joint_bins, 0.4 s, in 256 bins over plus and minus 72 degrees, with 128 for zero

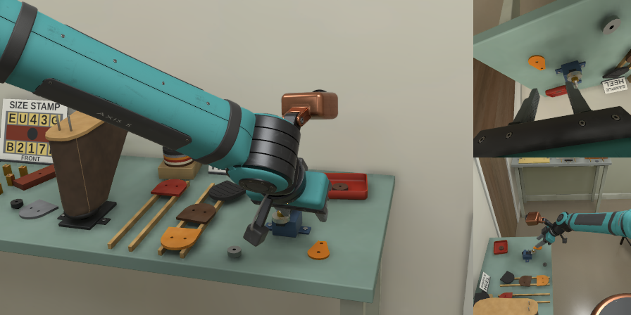R joints 71 3 121 55 37 -86, 380 -597 77, 62 -29 -73, 43 90 0, 50. Camera -441 -499 534, 92 0 -40, -3 -100 -7

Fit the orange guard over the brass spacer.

129 132 129 134 127 120 116
